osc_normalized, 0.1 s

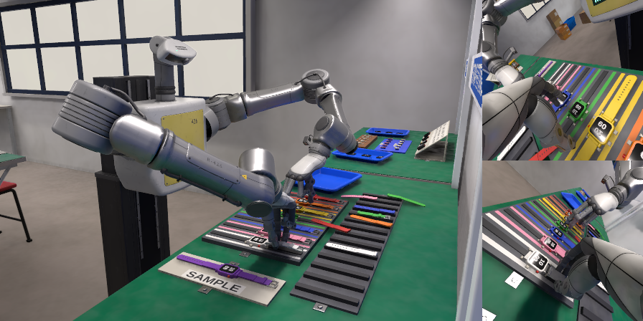R 520 -166 27, 10 0 -100, 1 100 0, 16, tips 16 34 134, 25 65 135, 7 66 135, -11 47 60. L 494 47 52, 0 0 -100, 40 92 0, 77, tips 11 -4 134, 26 -100 136, 7 -94 135, -11 -44 71. Base. Camera 851 -956 444, -47 85 -24, 88 48 -1

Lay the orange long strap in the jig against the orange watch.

[0.000, 0.000, 0.000, 0.000, 0.000, 0.000, 0.98, 0.000, 0.000, 0.000, 0.000, 0.000, 0.000, 0.000, 0.000, 0.000, 0.000, 0.000, 0.000, 0.083, 0.022, 0.001, -0.002, 0.000, -0.270, -0.16, 0.006, -0.020, 0.000, 0.002, 0.021, 0.000, 0.000, 0.021, 0.000, 0.000, 0.000, 0.000, 0.000, 0.000, 0.000]
